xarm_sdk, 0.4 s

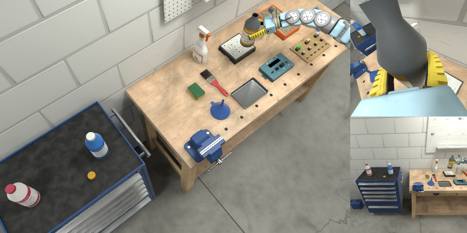R 703 -280 211, 89 19 -41, 21 -98 0, 73. Base. Camera 842 898 1396, 10 -44 -89, -98 -21 -1
arm.set_servo_cartesian([702.8, -279.6, 211.3, 179.9, -66.0, 12.4])
arm.set_gripper_position(676)
base.move(0.0, 0.0, 0.0)

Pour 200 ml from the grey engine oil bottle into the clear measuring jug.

arm.set_servo_cartesian([702.6, -279.7, 212.0, 179.8, -65.9, 12.4])
arm.set_gripper_position(588)
base.move(-3.0, -4.1, -0.2)
